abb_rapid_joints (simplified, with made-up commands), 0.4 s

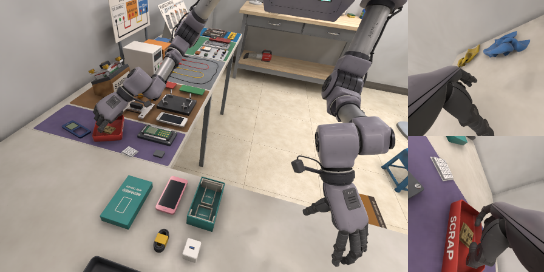R joints -15 33 81 -18 -31 29, 393 -593 23, 3 -52 -85, 99 -10 10, 21, tips 15 21 109, 23 72 110, 5 43 74, -11 40 66, -27 38 59. L joints 25 -7 78 152 72 -144, 619 152 97, 1 0 -100, -83 -55 -1, 96, tips 15 12 123, 26 -105 124, 5 -106 125, -16 -106 122, -40 -102 103. Torso joints 597. Base. Camera 942 -80 585, -74 -17 -65, -29 96 8
T_ROB_R: MoveAbsJ [-15.3,33.2,80.8,-18.0,-31.3,29.2], v10, fine, tool0;
T_ROB_R: g_MoveTo 21.5;
T_ROB_R: Set_thumb [15.5,21.2,108.8];
T_ROB_R: Set_index [23.2,72.0,109.9];
T_ROB_R: Set_middle [5.0,43.2,73.7];
T_ROB_R: Set_ring [-11.3,40.2,65.6];
T_ROB_R: Set_little [-27.1,37.6,59.1];
T_ROB_L: MoveAbsJ [24.8,-7.5,78.1,151.9,72.0,-143.9], v10, fine, tool0;
T_ROB_L: g_MoveTo 96.0;
T_ROB_L: Set_thumb [15.0,12.0,123.1];
T_ROB_L: Set_index [25.9,-105.4,124.4];
T_ROB_L: Set_middle [5.0,-106.2,125.3];
T_ROB_L: Set_ring [-16.1,-106.4,121.7];
T_ROB_L: Set_little [-39.7,-102.0,103.2];
Set_torso [597.3];
Set_base [0.0,0.0,0.0];

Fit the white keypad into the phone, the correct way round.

T_ROB_R: MoveAbsJ [-18.5,38.1,90.6,0.5,-30.7,13.8], v200, fine, tool0;
T_ROB_R: g_MoveTo 28.4;
T_ROB_R: Set_thumb [15.5,16.5,108.8];
T_ROB_R: Set_index [24.1,76.6,109.9];
T_ROB_R: Set_middle [5.0,43.6,73.1];
T_ROB_R: Set_ring [-11.5,40.2,65.0];
T_ROB_R: Set_little [-27.5,38.0,58.3];
T_ROB_L: MoveAbsJ [24.8,-7.5,78.2,151.8,72.0,-143.9], v10, fine, tool0;
